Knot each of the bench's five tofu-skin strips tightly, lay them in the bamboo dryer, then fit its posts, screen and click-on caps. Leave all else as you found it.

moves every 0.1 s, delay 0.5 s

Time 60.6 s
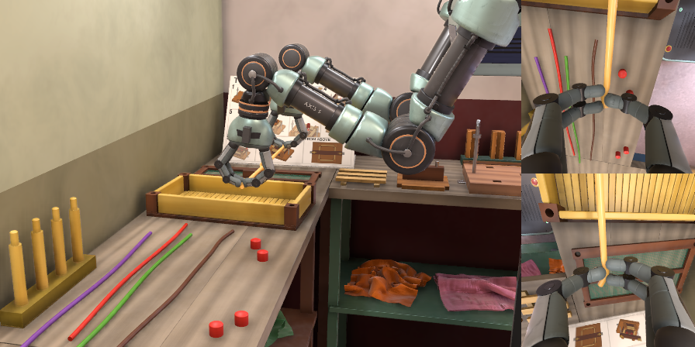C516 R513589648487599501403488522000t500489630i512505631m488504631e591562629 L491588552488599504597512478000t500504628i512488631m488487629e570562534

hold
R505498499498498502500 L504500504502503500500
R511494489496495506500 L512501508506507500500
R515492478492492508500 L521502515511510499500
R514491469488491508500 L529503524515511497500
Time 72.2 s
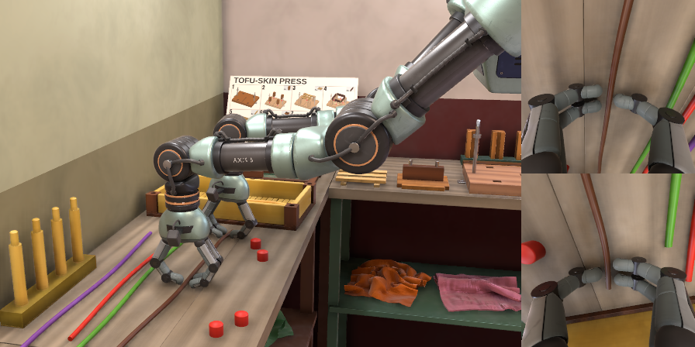C516 R481621565494600500408495539013t500484628i512513630m488515630e563551560 L467621505502600500401502516013t500516629i512485630m488485630e538547477

Rt500503501i500495500m500496500 Li500505500m500505500
Rt500504501i500495500m500496500 Lt500496500i500505500m500505500
Rt500499501i500495500m500495500 Lt500501500i500505500m500505500
Ri500499500m500495500 Li500506500m500506500
Rm500494499 Li500501499m500506499
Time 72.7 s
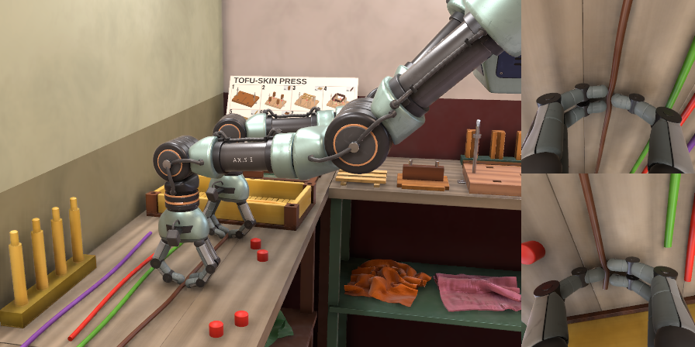C516 R481621565494600500408495539003t500487628i512507630m488509630e563551560 L466621505502600500401502516004t500512629i512492630m488491630e538547477

Rt500501500i500498499m500499499 Lt500499500m500506499
Rt500504499i500496498m500497498 Lt500496498i500503498m500503498
Rt500507497i500494496m500495497 Lt500493497i500505497m500505497
Rt500509496i500492496m500493496 Lt500491496i500508496m500507496
Rt500508496
Li500507497
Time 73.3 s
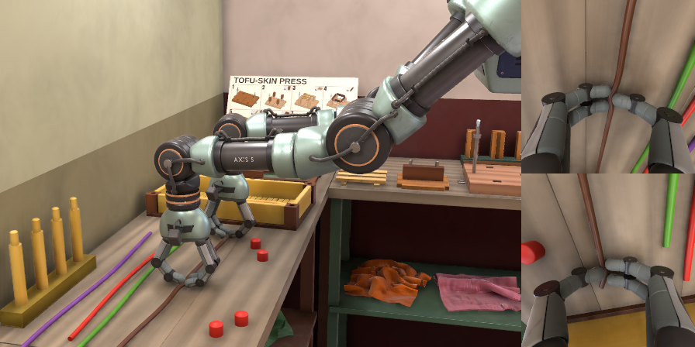C516 R481621565494600500408494539001t500487629i512505631m488505631e562551560 L467621505502600500401502516002t500514629i512495631m488495631e538547477

Ri500493496
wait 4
R501493491495500500500 L503498497500494501500
R501483481488500500500 L504490495500486502500
R499480472484500501500 L506480492500479502500
R500485465481500502500t500508496 L508472491500474501500t500491495i500507496
R500492459477500503500 L508468490500469500500
R499497458475501504500 L507467490500466500500
R499500460476501504500i500492496 L507466491501461501500
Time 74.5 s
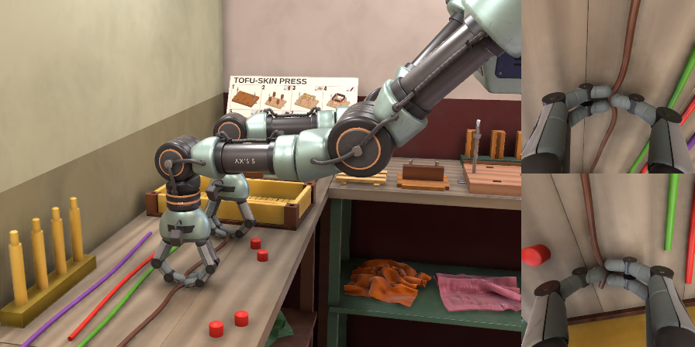C516 R481620563494600495408497540000t500488629i512504631m488505631e563551560 L467621504501600500401501510000t500513629i512496631m488495631e539548477

R500500463477501504500 L508467492502456501500
R501499469480501503500 L509468494503453501500
R502499475484502503500 L509471495505453501500
R503499480487502503500 L509472496508453502500
R504499483489501502500 L509474496509453502500
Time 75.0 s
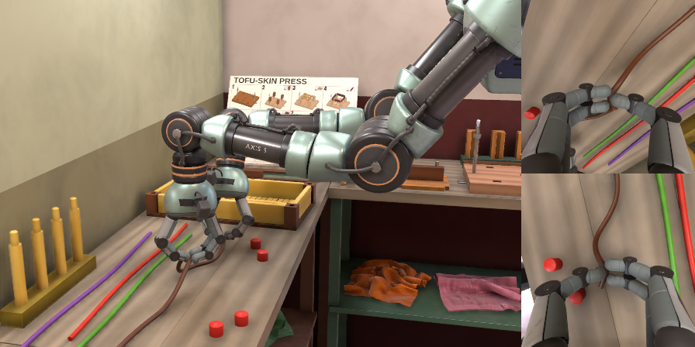C516 R480615542490590458408508539000t500488629i512504631m488505631e565552560 L470606500499600501409500458000t500512629i512496631m488495631e546554476

R503498487491500502500m500493496 L509476497511453501500
R503498489493501502500 L508478499513454500500
R504499491494501501500 L508478499514455498500
R504499491494500501500 L509479499514454497500
R504498493495500501500 L508481499514455496500
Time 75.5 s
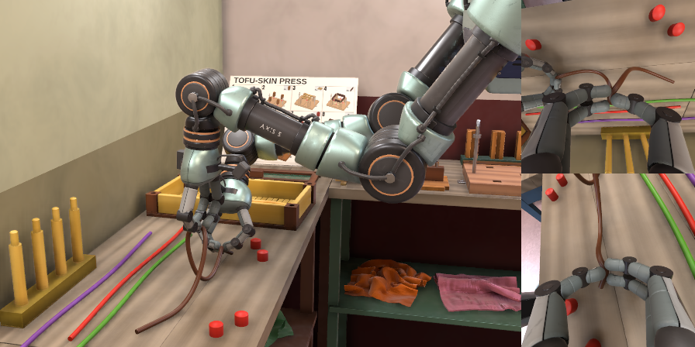C516 R480614527485573433409516538000t500488629i512504631m488505631e567554560 L474590497493599508472505404000t500512629i512496631m488495631e551557474

R504499494495501501500 L509482500515454495500
R504499494495501500500 L508484499514456494500
R504499494495500500500 L508487499515456492500
R503499494495500501500 L507492498514456491500
R502499494495501501500 L508497497512457489500
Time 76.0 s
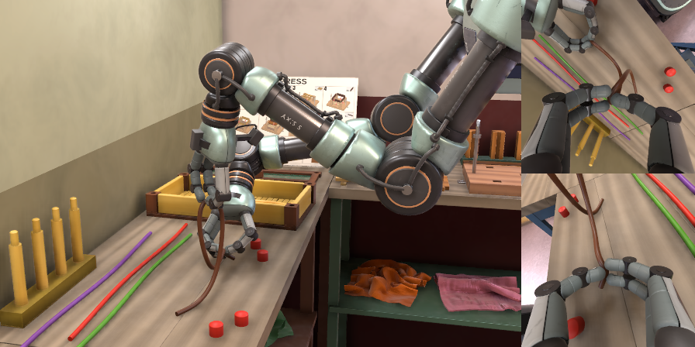C516 R482614521483563425409519536000t500488629i512504631m488505631e568555560 L478578497482596521552527419000t500512629i512496631m488495631e556561471

R503500494495501501500 L507502496511457487500
R503499495495501501500 L506509494510457485500
R502500495496500502500 L505523492507457483500
R501500495497500502500 L504534491503460483500
R500499496 L502539491497468483500
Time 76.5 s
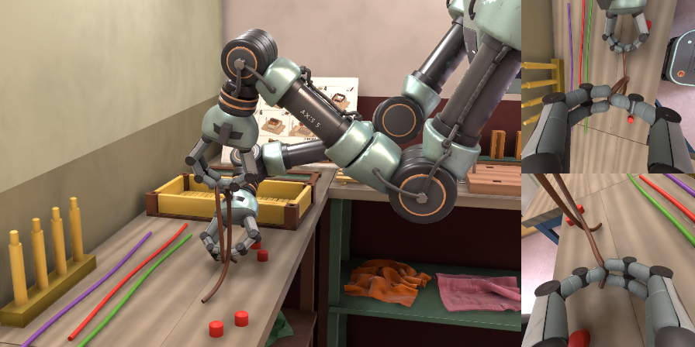C516 R483613518482556419409521535000t500488629i512504631m488505631e569556560 L481572496474593528595529491000t500512629i512496631m488495631e561563469

R500499497499501501500 L500543491492473483500
R499499497499501502500 L498543491489476486500
R500500497498500502500 L495543490489477489500
R500499498498500501500 L490540488492478493500
R501499498 L485538485495478496500
